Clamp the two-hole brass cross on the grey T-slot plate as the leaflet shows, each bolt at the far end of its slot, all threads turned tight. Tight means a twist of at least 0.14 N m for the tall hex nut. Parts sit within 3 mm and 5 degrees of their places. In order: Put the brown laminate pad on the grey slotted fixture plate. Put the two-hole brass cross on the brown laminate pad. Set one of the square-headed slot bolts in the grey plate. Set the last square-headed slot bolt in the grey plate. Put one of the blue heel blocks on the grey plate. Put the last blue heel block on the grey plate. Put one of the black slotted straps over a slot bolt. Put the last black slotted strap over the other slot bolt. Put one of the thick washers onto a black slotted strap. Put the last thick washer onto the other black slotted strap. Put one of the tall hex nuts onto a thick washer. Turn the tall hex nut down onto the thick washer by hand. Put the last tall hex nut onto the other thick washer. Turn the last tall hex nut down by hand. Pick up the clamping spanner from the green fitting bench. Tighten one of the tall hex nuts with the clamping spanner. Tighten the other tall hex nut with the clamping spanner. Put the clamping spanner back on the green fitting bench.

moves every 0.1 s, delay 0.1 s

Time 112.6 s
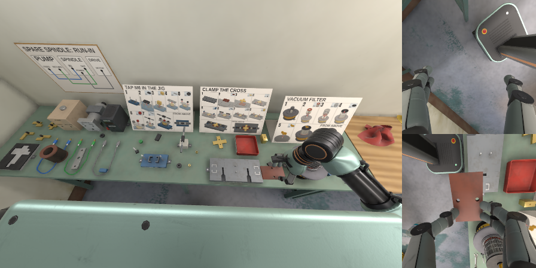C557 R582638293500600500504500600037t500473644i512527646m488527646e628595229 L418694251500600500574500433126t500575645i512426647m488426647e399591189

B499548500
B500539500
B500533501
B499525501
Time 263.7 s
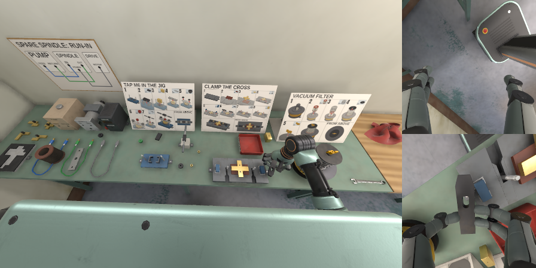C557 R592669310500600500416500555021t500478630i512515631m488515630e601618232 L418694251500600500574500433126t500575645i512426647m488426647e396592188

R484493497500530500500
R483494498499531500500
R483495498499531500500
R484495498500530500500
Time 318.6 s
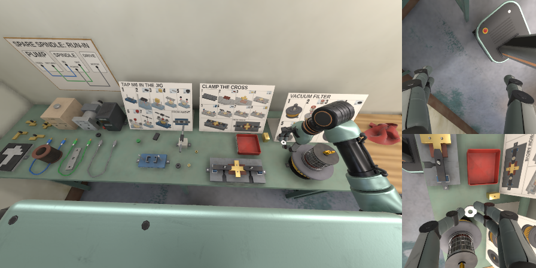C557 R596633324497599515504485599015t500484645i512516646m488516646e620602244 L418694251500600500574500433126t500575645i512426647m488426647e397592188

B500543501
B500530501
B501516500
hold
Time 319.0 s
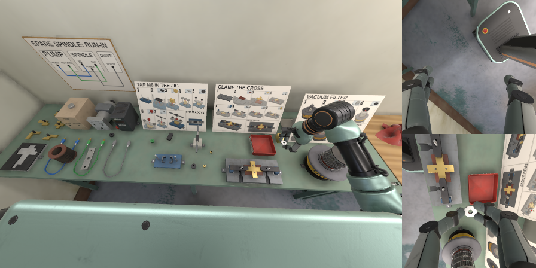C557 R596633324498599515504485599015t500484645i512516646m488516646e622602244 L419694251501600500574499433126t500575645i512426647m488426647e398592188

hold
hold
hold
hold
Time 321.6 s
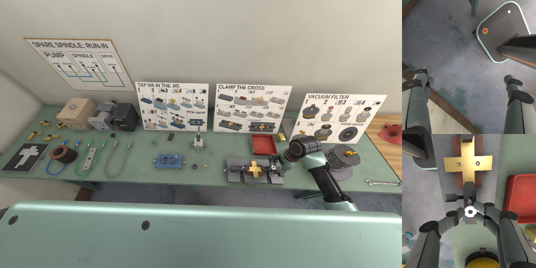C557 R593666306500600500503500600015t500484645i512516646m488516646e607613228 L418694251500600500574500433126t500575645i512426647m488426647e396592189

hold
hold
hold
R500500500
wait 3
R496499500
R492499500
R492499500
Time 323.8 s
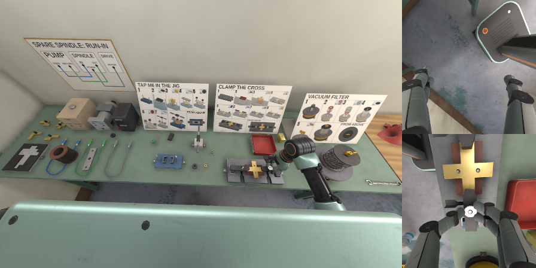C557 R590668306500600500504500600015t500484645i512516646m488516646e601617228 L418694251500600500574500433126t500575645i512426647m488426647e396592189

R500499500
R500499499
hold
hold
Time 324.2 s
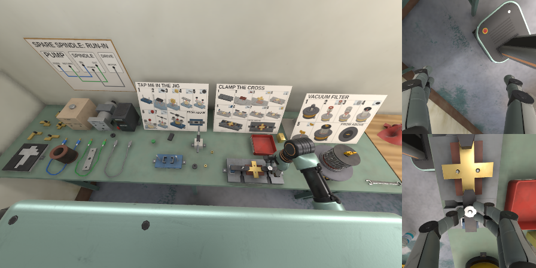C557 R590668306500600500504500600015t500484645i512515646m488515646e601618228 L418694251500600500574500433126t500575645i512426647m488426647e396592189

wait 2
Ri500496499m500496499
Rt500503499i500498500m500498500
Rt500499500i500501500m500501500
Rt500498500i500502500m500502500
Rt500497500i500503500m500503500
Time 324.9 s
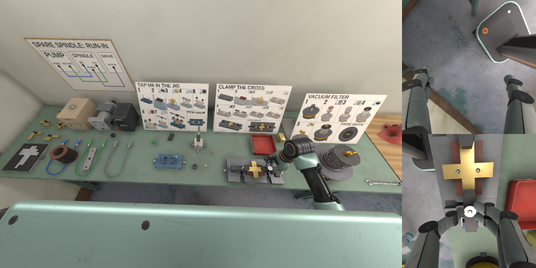C557 R590668306500600500504500600017t500482645i512516646m488516646e601618228 L418694251500600500574500433126t500575645i512426647m488426647e396592189

Rt500496500i500504500m500504500
Ri500503500m500503500
hold
R500499499t500499500i500501500m500501500
Rt500499500i500501500m500501500
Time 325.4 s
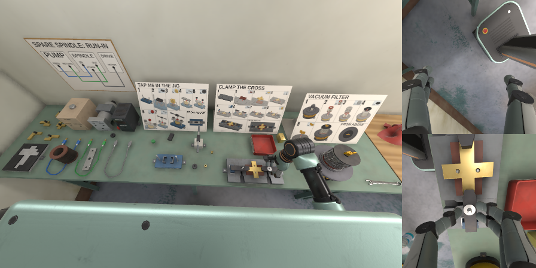C557 R590668306500600500504500600025t500478646i512520646m488520646e601618228 L418694251500600500574500433126t500575645i512426647m488426647e396592189

hold
R500496500m500501500
R500491500
R502486503500498501500
R504481507500496501500
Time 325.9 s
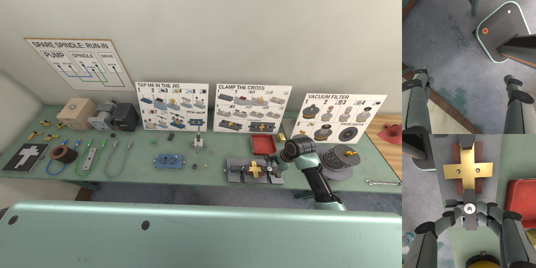C557 R590667306500600500504500600027t500477646i512521646m488521646e602617228 L418694251500600500574500433126t500575645i512426647m488426647e396592189

R510474515500493500500
R515469524500489500500
R519466530500487500500
R521462534500485500500
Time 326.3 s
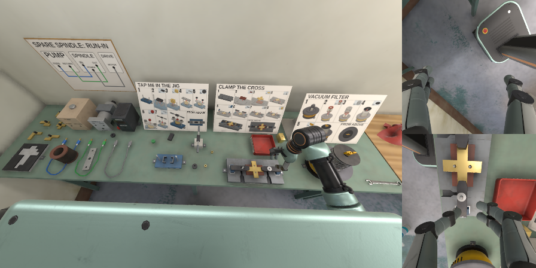C557 R594656313500600500493500600027t500477646i512521646m488521646e608613236 L418694251500600500574500433126t500575645i512426647m488426647e396592189

R522461534502484500500
R521461533506485500500
R518466528508487499500
R515472522507489499500
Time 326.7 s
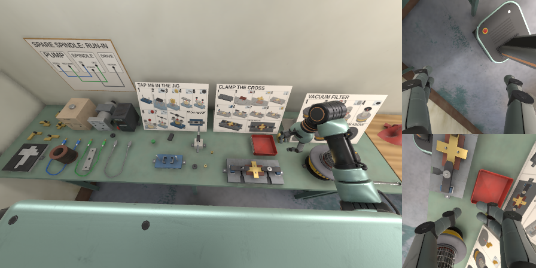C557 R603639327499600504471496595027t500477646i512521646m488521646e614606250 L418694251500600500574500433126t500575645i512426647m488426647e396592188

R511479516506492499500
R507487510504495499500
R503492505502497499500
R501496502
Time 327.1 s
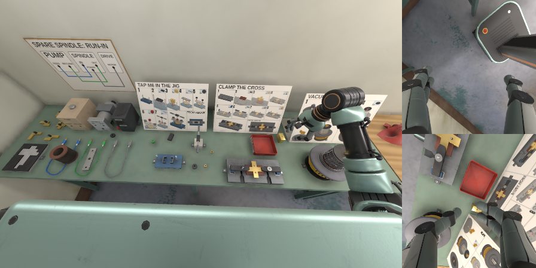C557 R608630336499599512458489590027t500477646i512521646m488521646e617602255 L418694251500600500574500433126t500575645i512426647m488426647e396592188

hold
hold
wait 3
R499500498
hold
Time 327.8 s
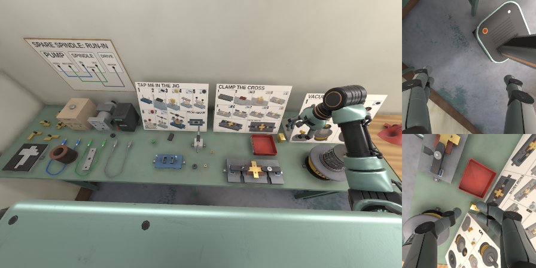C557 R609629336500599513458488590027t500477646i512521646m488521646e617602256 L418694251500600500574500433126t500575645i512426647m488426647e396592188

hold
hold
B500496500
B500486500
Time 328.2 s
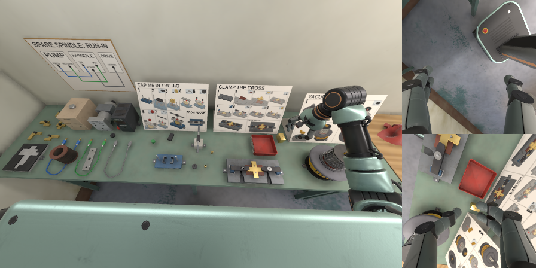C557 R609630336500599513458488590027t500477646i512521646m488521646e617602256 L418694251500600500574500433126t500575645i512426647m488426647e396592188

B500473500
R505501499 B500461500
B500451501
B499443501
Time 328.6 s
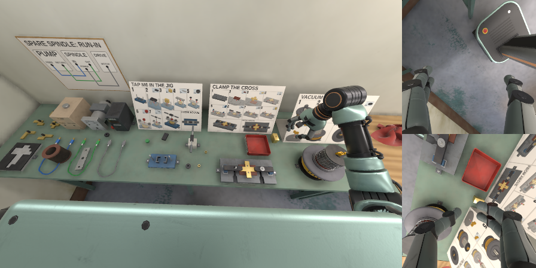C557 R610629336500599513458489590027t500477646i512521646m488521646e616602255 L419694251500600500574500433126t500575645i512426647m488426647e395592188

B499438500
B500438500
B500442501
B500447501
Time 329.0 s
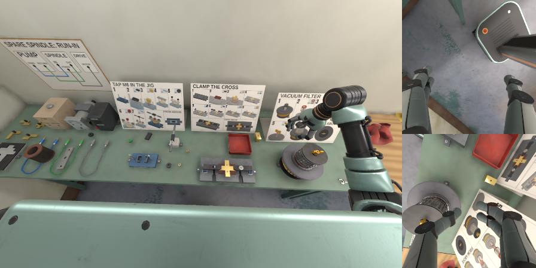C557 R608630336500599513458488590027t500477646i512521646m488521646e613602256 L417694251500600500574500433126t500575645i512426647m488426647e392592189

B500457500
B500467500
B499480500
hold
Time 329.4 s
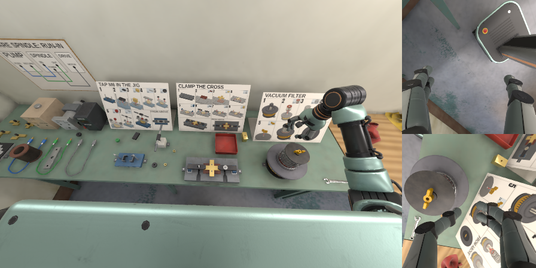C557 R608630336499599513458488590027t500477646i512521646m488521646e613602256 L416693251500600500574500433126t500575645i512426647m488426647e393592189

hold
hold
hold
hold
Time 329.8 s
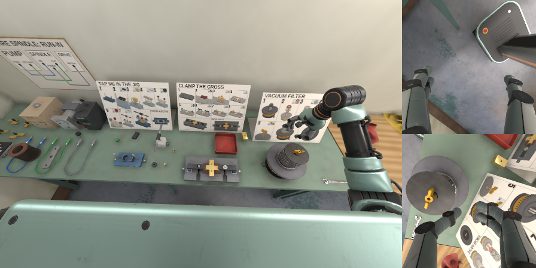C557 R609629336500599513457488590027t500477646i512521646m488521646e618602256 L418694251500600500574500433126t500575645i512426647m488426647e397591189

hold
hold
hold
hold
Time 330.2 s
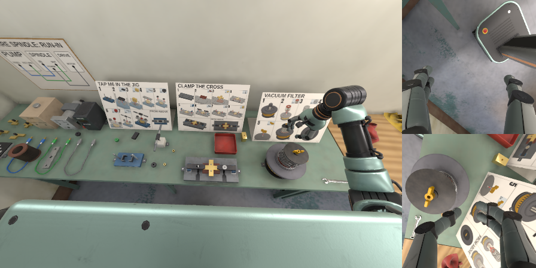C557 R609630336500599513458488590027t500477646i512521646m488521646e616602256 L417694251500600500574500433126t500575645i512426647m488426647e395592188

R505501499498500500500
R514505499495500500500
R525509499493500500500
R533515499492500499500
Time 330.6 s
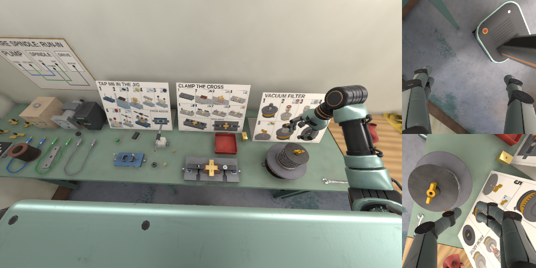C557 R613631336499600508458493590027t500477646i512521646m488521646e617601257 L418694251500600500574500433126t500575645i512426647m488426647e396592188

R537526499494500499500
R536537498497500500500
R533544497
R531547497
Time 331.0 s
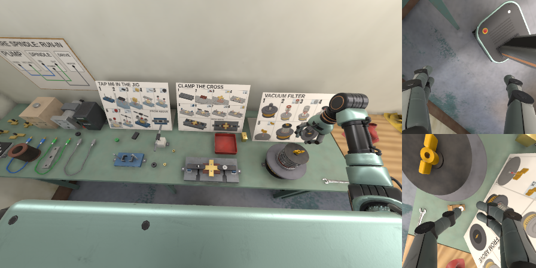C557 R629644335499600500458500591027t500477646i512521646m488521646e617601258 L418694251500600500574500433126t500575645i512426647m488426647e396592188

R530548498
R528546499
R522538499
R516531499
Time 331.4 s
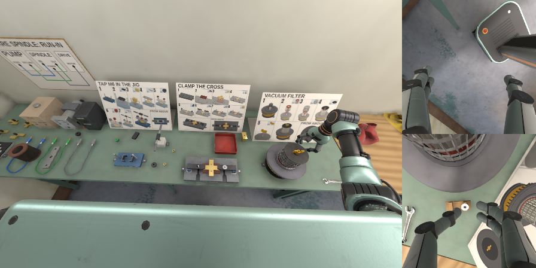C557 R641665334499600499458500591027t500477646i512521646m488521646e614603260 L417694251500600500574500433126t500575645i512426647m488426647e396592188

R511522499
R506515499
R503510500
R500508499
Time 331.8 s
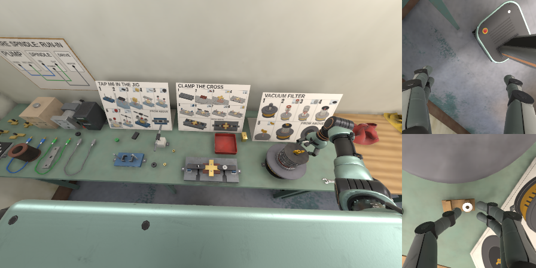C557 R646675334499600500458500591027t500477646i512521646m488521646e612603264 L417694251500600500574500433126t500575645i512426647m488426647e396592188

R499504499
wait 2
R500499499
R501499498
R501499498
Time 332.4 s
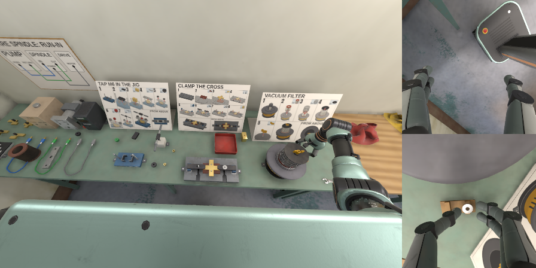C557 R646677334500600500458500591027t500477646i512521646m488521646e611604264 L418694251500600500574500433126t500575645i512426647m488426647e396592188

R501499497
R501499497500501500500
R501499498
R500500499
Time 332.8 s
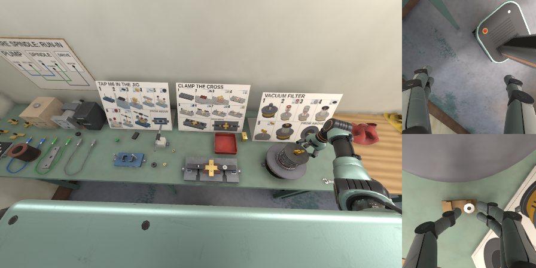C557 R647677333500600500458500591027t500477646i512521646m488521646e611604264 L418694251500600500574500433126t500575645i512426647m488426647e396592188

R500501499
R499503499
R499504500
R500504500
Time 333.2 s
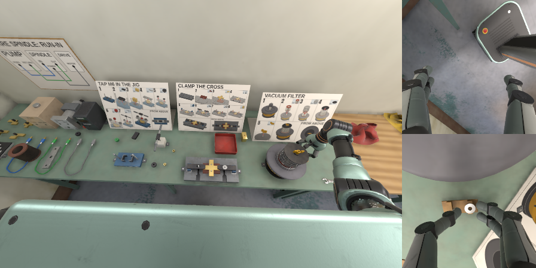C557 R647678333500600500458500591027t500477646i512521646m488521646e611604264 L418694251500600500574500433126t500575645i512426647m488426647e396592188

R500504499
R499503499
R499503499
R500504500
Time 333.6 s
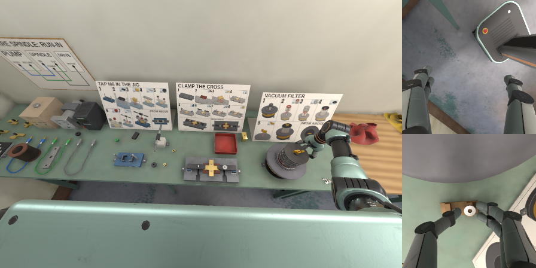C557 R647680333500600500458500591027t500477646i512521646m488521646e610604265 L418694251500600500574500433126t500575645i512426647m488426647e396592188

R500504500
R500502499
hold
hold
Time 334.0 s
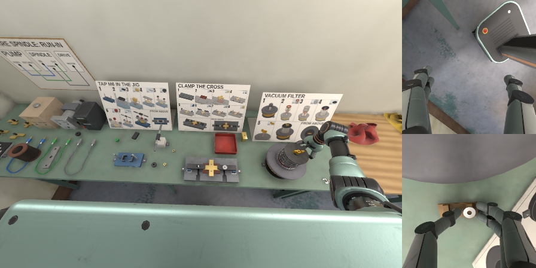C557 R647682333500600500458500591027t500477646i512521646m488521646e610604266 L418694251500600500574500433126t500575645i512426647m488426647e396592188

hold
Rt500505500i500496500m500495500
hold
Rt500505500i500496500
Rt500505500i500496500m500495500
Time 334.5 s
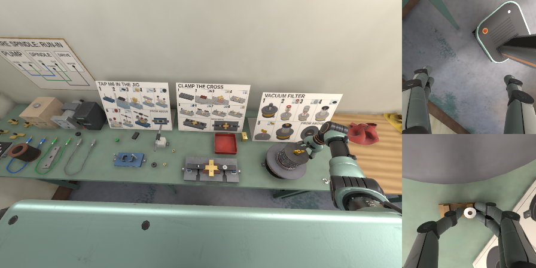C557 R647682333500600500458500591019t500482645i512518646m488518646e610604266 L418694251500600500574500433126t500575645i512426647m488426647e396592188

Rt500505500i500496500m500495500
Rt500500499i500496500m500501500
R499500500t500499499i500495500m500501499
Rt500504499i500499500m500496499
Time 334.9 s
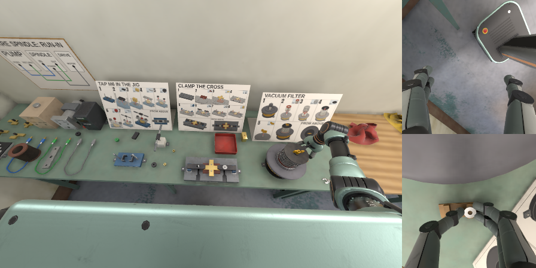C557 R647682333500600500458500591016t500483646i512514647m488517647e610604266 L418694251500600500574500433126t500575645i512426647m488426647e396592188

Rt500508498i500498499m500494499
Ri500500499
Ri500498499m500494498
hold
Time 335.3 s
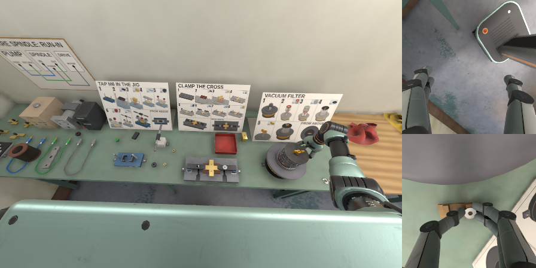C557 R647682333500600500458500591013t500485645i512514646m488517647e610604266 L418694251500600500574500433126t500575645i512426647m488426647e396592188

Rm500493498
Rt500506498i500498499
hold
R500496499i500498499
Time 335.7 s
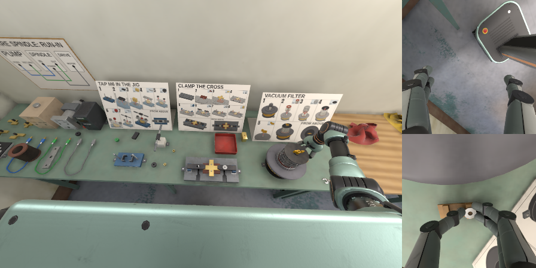C557 R647682333500600500458500591013t500485645i512513646m488517647e610604266 L418694251500600500574500433126t500575645i512426647m488426647e396592188

R500491499
R499484499m500491497
R497478499500501499500
R492470500500503500500
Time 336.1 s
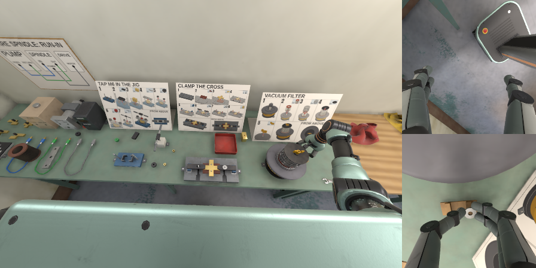C557 R646677333500600500459500591012t500486645i512512645m488517647e611604264 L417694251500600500574500433126t500575645i512426647m488426647e396592188

R485462501500505500500
R478454501500507500500
R472449501500509501500
R469447501500511501500
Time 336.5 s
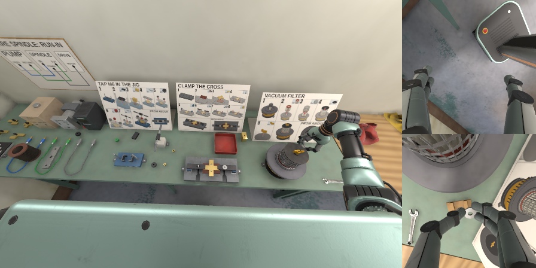C557 R639660334501600500467500594012t500486645i512512645m488517647e615603258 L417694251500600500574500433126t500575645i512426647m488426647e396592188

R468446501499512500500
R463451502500512501500
R458461503503513501500
R457474502505514501500
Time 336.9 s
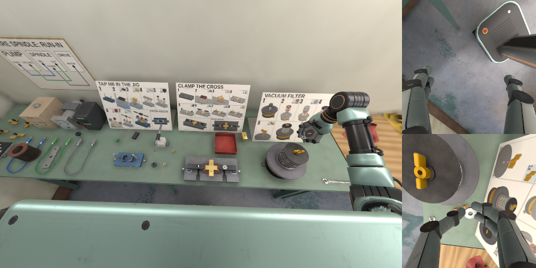C557 R624638335501600501484499599012t500485645i512512645m488517647e617600258 L417694251500600500574500433126t500575645i512426647m488426647e396592188

R459486501506513502500
R467493501506510502500
R478496500505507501500
R488498500503504501500
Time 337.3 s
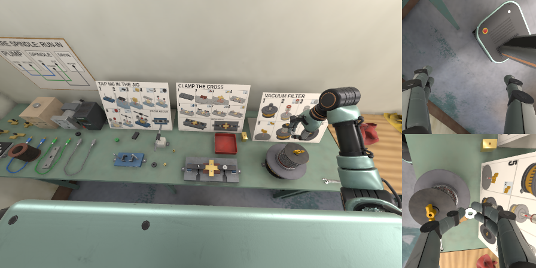C557 R608632336501599510502490599012t500485645i512512645m488517647e614604257 L418694251500600500574500433126t500575645i512426647m488426647e396592188

R496499500502502501500
hold
hold
hold
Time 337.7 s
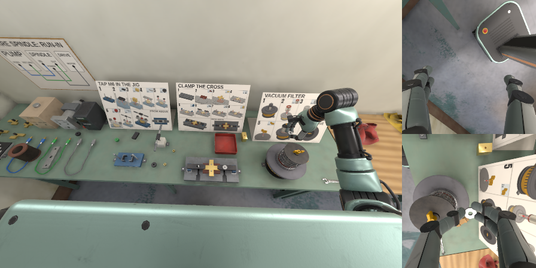C557 R606632336500599513505487599012t500485645i512512645m488517647e613605256 L418694251500600500574500433126t500575645i512426647m488426647e396592188

B500502500
B500509500
B500518500
Ri500500501m500492497 B500528500
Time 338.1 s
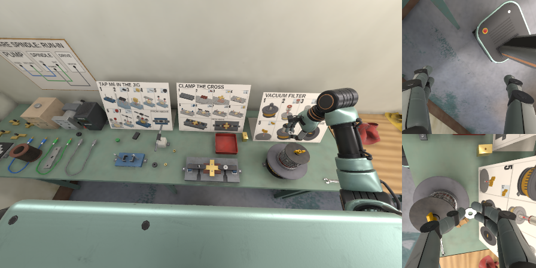C557 R605633337500599513504487599012t500485645i512512645m488517647e613605256 L417693251500600500574500433126t500575645i512426647m488426647e395592188

R494497499 B500537500
B500546500
B500552500
B500557499
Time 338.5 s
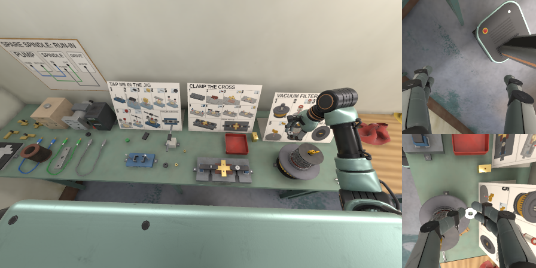C557 R605632336500599513504487599013t500485645i512513646m488517647e615605256 L417694251500600500574500433126t500575645i512426647m488426647e398591188

Ri500499499m500490497 B500562499
B500566500
B500568500
B500569500
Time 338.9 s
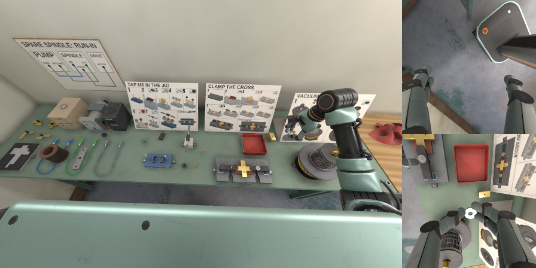C557 R606632336500599513504487599012t500485645i512512646m488517647e617605256 L417694251500600500574500433126t500575645i512426647m488426647e399592188

B500567500
B500566500
B500562500
B500557500
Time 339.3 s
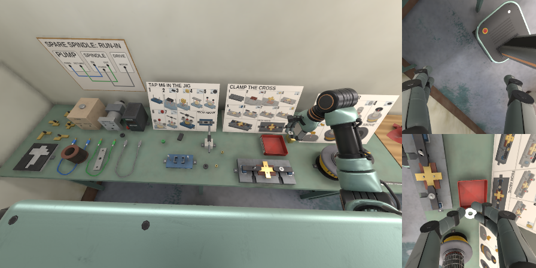C557 R606632336500599513504487599012t500485645i512512646m488517647e617605256 L418694251500600500574500433126t500575645i512426647m488426647e400592188

B500549500
B500543499
B500536499
B500527500
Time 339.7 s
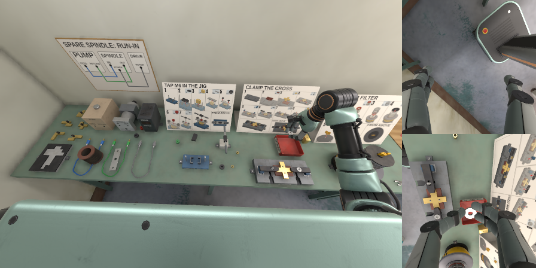C557 R606632336500599513504487599012t500485645i512512646m488517647e616605256 L418694251500600500574500433126t500575645i512426647m488426647e399592188

B500517500
B500508500
hold
hold
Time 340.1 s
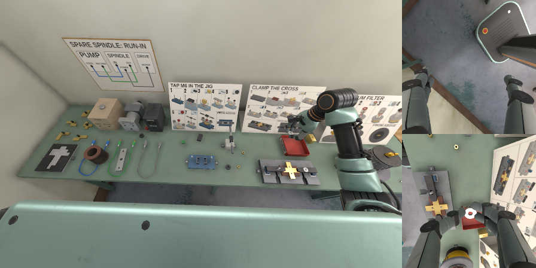C557 R607632336500599513504487599012t500485645i512512646m488517647e615605256 L418694251500600500574500433126t500575645i512426647m488426647e397592188

hold
hold
hold
hold
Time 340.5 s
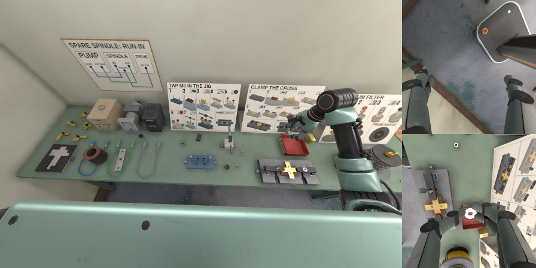C557 R606632336500599513504487599012t500485645i512512646m488517647e613605256 L417694251500600500574500433126t500575645i512426647m488426647e396592188

hold
hold
R500504494
R499510488499500500500
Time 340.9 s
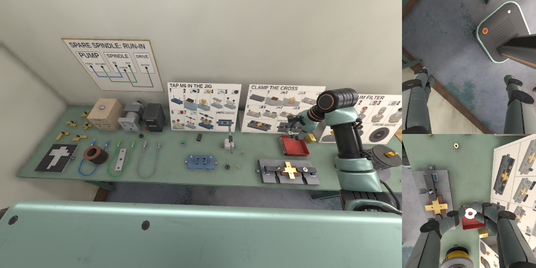C557 R606632336500599513504487599012t500485645i512512646m488517647e613605256 L418694251500600500574500433126t500575645i512426647m488426647e396592188

R498517481498500499500
R497523475498500499500
R497530468497500499500
R497535463496500499500
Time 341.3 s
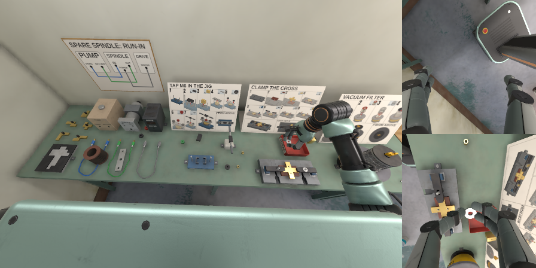C557 R605641327501600510504490599012t500485645i512512646m488517647e616605248 L418694251500600500574500433126t500575645i512426647m488426647e396592188

R497537462496500499500
R497533465497500499500
R497527471497500499500
R498520479498500499500
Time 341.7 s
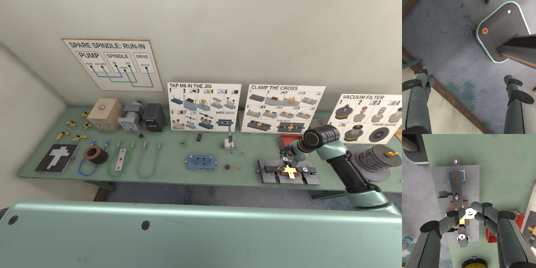C557 R604657312503600504504496600012t500485645i512512646m488517647e619603233 L417694251500600500574500433126t500575645i512426647m488426647e396592189

R498515487498500499500
R499511492
R499509496
R500508498
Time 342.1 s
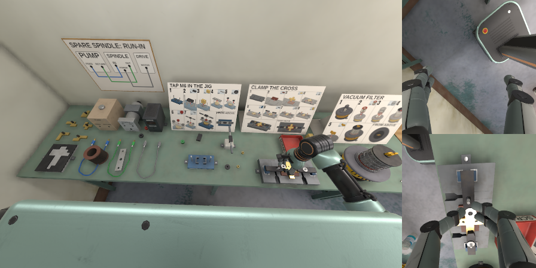C557 R603663306504600502504498600012t500485645i512512646m488517647e618604228 L418694251500600500574500433126t500575645i512426647m488426647e396592189

hold
hold
R499499500
Ri500501500m500490496
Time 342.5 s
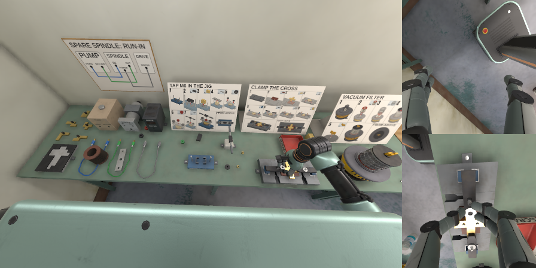C557 R603665306504600502504498600012t500485645i512512646m488517647e616605227 L418694251500600500574500433126t500575645i512426647m488426647e396592189

hold
hold
hold
hold
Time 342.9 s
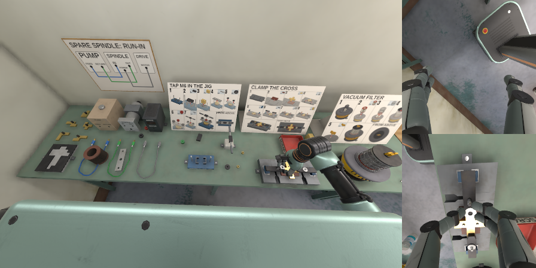C557 R603665306504600502504498600013t500485645i512513646m488517647e616605227 L418694251500600500574500433126t500575645i512426647m488426647e396592189

R501500500
hold
R500499500
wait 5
R496500500
